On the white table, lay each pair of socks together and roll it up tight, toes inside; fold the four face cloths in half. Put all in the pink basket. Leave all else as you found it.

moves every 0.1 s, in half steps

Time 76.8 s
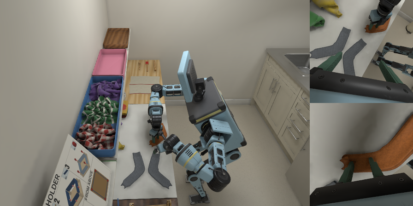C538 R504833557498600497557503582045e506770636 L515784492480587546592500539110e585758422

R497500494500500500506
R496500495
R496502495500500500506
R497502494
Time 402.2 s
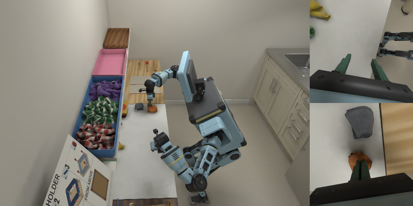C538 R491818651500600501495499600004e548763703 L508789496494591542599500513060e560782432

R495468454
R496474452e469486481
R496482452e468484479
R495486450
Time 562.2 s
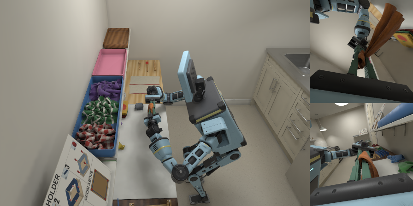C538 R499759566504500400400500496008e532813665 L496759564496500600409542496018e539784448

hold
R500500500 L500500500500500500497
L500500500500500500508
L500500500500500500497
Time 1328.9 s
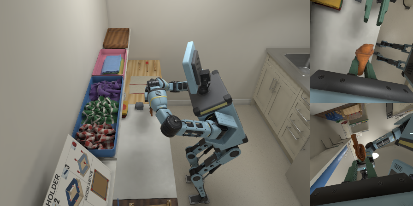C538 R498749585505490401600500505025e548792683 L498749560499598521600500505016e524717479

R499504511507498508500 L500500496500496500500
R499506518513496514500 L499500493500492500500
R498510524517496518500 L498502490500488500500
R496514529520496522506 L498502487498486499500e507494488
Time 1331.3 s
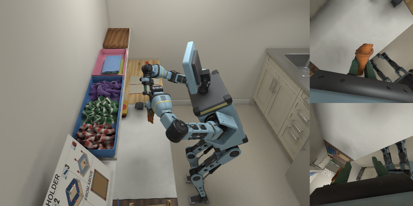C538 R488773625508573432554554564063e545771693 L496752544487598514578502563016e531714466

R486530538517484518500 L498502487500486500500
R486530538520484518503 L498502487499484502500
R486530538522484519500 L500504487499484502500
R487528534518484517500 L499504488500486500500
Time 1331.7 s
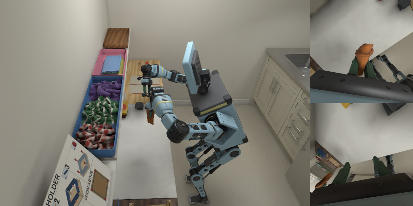C538 R485779634505583444538550577069e545770693 L496753542484598512570503571016e532713464

R491520525514488512500 L498502490500490500500
R494514515508492506500 L498502495500494500500
hold
R499502502502500501500 L500500500
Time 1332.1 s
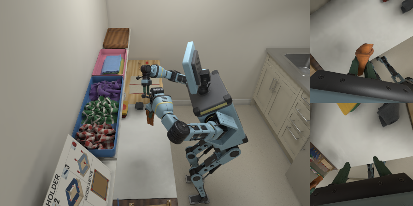C538 R484782637503586450530547583069e546770694 L495753540484598511566502575016e533714463

hold
hold
hold
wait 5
R498508508504498505503 L500502496500494500500
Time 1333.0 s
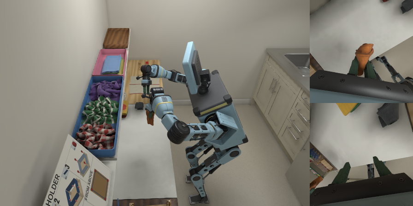C538 R484782637503587450530547583069e546770694 L495753540484598511567502575016e533714463

R494516515511496508504 L498504490501488503500
R493524521517492511500 L499506486501484503500
R490530527521490516500e512490511 L497506480501480503500
R489534528523490517500e514492512 L497506480501476503500
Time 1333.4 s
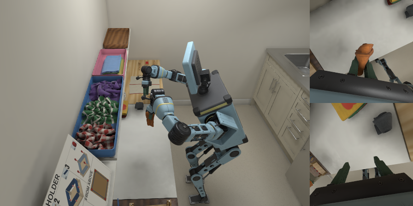C538 R482787642497592460522539589073e547769695 L495755537481598510558503582016e534714461

R488532530523490517503 L497508480501476503500
R488532530523490517500 L497508480501478503500
R489530528522490519500 L497506480501478503500
R489530528523490517500 L499506481499476502500
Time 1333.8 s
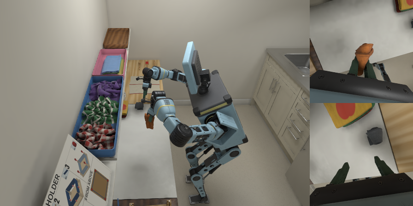C538 R479794648487596475510526596076e550768697 L494756533478597507543503590016e536714458

R488530530523490517503 L499506481499476502500
R487532529523490517500 L497506480501478503500
R487532529523490517500 L496506482503478504500e511494488
R488530527521490516500 L498506483503478504500
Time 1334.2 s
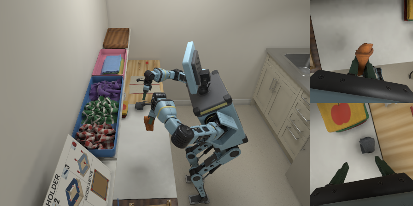C538 R477801654476597491500510600079e554769699 L494757529475597504526503596016e538713456

R489532526519492515500 L500506484503478504500
R490538522512496511500 L497506485503478504500
R489540517504498505500 L497504485503476504500
R489544517 L497504485503478504500
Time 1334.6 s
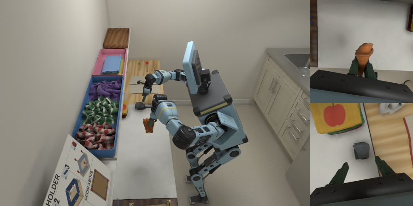C538 R474809659469595498496500600079e557770700 L493759525472596501509502600016e539713454

R488544514 L497506485503478504500
R493536510 L498504487503482504500
R494524506 L500502491501488503500
R496512503
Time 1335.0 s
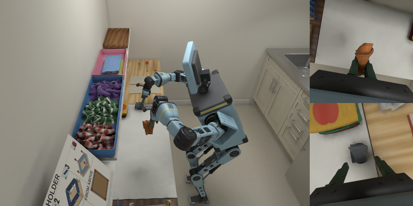C538 R472817661469595498495501600079e557772700 L493760523469595499496500600016e540714453

R499504502 L500500500500498500500
hold
L500500500
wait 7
R497506501
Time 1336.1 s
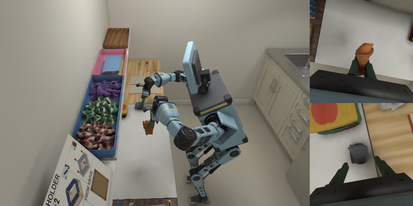C538 R472817662469595498495500600079e557772700 L493760523469595498495500600016e540714453

R496512500
R494518499
R492522498
R492526498
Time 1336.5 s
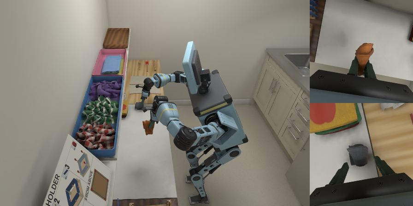C538 R471821662469595498495501600079e557774699 L493760523469595498495500600016e540714453

R493526501
R493526501
R491526500
R491524500
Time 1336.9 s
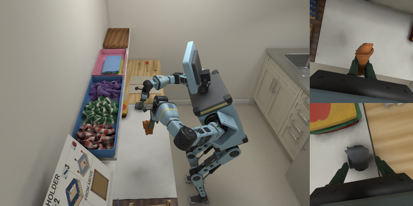C538 R469826662469595498495500600079e556776697 L493760523469595498495500600016e540714453

R491522500502500501500
R493518501
R496514500
hold
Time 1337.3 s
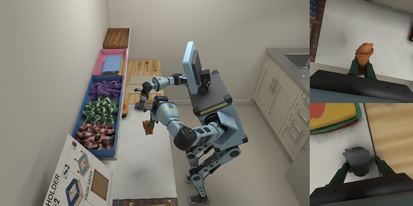C538 R467830661469595499495500600079e555778696 L493760523469595498495500600016e540714453

hold
hold
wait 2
R500500500500500500497
R500500500500500500496
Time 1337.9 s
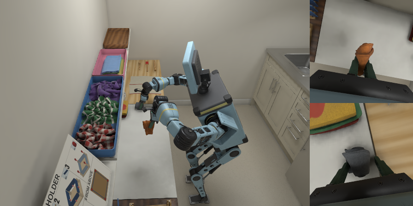C538 R467831661469595499495500600075e555778696 L493760523469595498495500600016e540714453

R500500500500500500497
hold
R500500500500500500497
hold
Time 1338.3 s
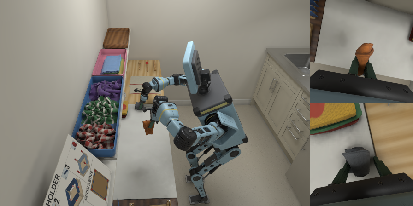C538 R467831661469595499495500600070e555778696 L493760523469595498495500600016e540714453

R500500500500500500497
hold
R500500500500500500497
hold
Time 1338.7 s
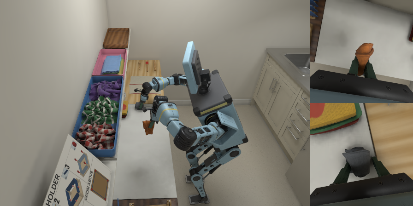C538 R467831661469595499495500600064e555778696 L493760523469595498495500600016e540714453

R500500500500500500497
hold
R500500500500500500497
hold
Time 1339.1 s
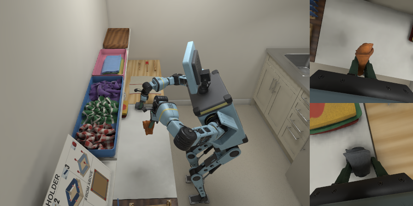C538 R467831661469595499495500600058e555778696 L493760523469595498495500600016e540714453

R500500500500500500497
hold
R500500500500500500497
hold
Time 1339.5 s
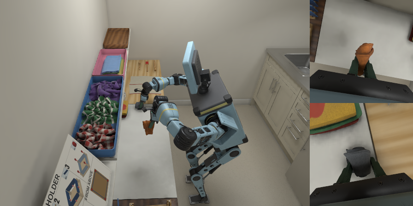C538 R467831661469595499495500600052e555778696 L493760523469595498495500600016e540714453

hold
hold
R500500500500500500497
R500500500500500500496
R500500500500500500497
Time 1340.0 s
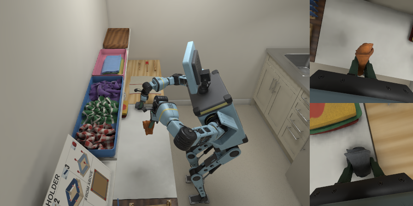C538 R467831661469595499495500600046e555778696 L493760523469595498495500600016e540714453

hold
R500500500500500500497
hold
hold
hold
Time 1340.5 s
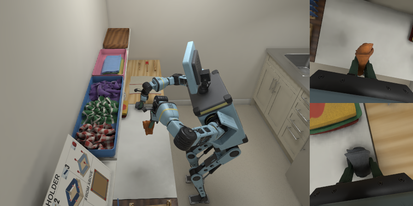C538 R467831661469595499495500600043e555778696 L493760523469595498495500600016e540714453

R500500500500500500497
R500500500500500500496
R500500500500500500497
hold
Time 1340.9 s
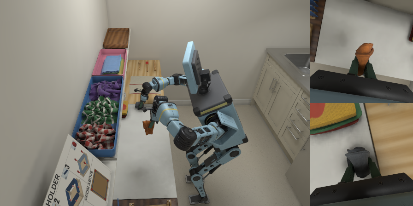C538 R467831661469595499495500600037e555778696 L493760523469595498495500600016e540714453

R500500500500500500497
hold
hold
hold
R500502500500500500497
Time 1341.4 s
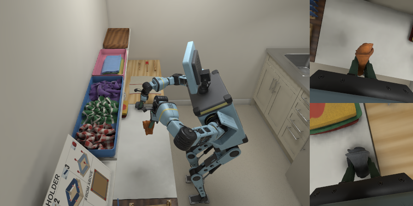C538 R467830661469595499495500600031e555778696 L493760523469595498495500600016e540714453

R500502500500500500496
hold
R500500500500500500497
hold
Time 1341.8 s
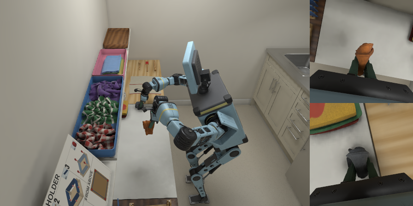C538 R467831661469595499495500600028e555778696 L493760523469595498495500600016e540714453

R500500500500500500497
hold
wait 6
R500500500500500500497
R500500500500500500496
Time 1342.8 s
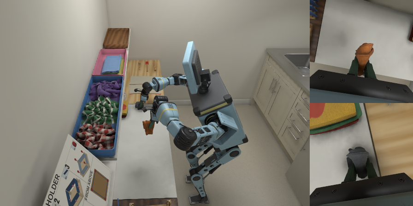C538 R467831661469595499495500600022e555778696 L493760523469595498495500600016e540714453

R500500500500500500508
R500500500500500500497
hold
hold
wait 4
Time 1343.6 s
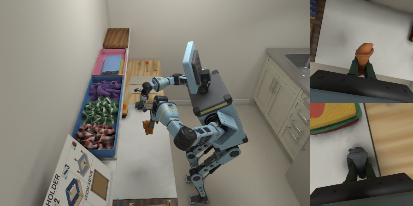C538 R467830661469595499495500600021e555778696 L493760523469595498495500600016e540714453

R501490503
R503478504499500497500
R505464503
R507456499
